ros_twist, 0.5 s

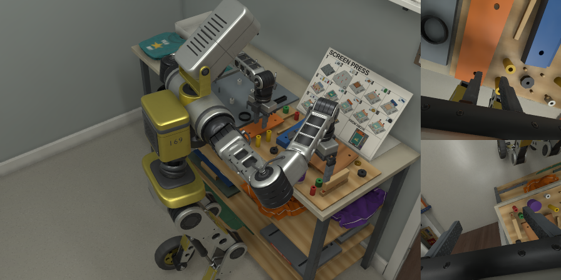R 264 -364 1090, 0 0 -100, 0 100 0, 110. L 356 80 894, 0 1 -100, 27 -96 -1, 32. Base. Camera -434 -1098 2051, 32 67 -66, 90 -44 -1

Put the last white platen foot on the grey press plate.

right_twist: {linear: {x: 0.000, y: 0.000, z: 0.000}, angular: {x: 0.00, y: 0.00, z: 0.00}}
right_gripper: {position: 0.110}
left_twist: {linear: {x: -0.012, y: -0.236, z: 0.000}, angular: {x: -0.01, y: -0.01, z: 0.36}}
left_gripper: {position: 0.032}
cmd_vel: {linear: {x: 0.000, y: 0.000}, angular: {z: 0.000}}
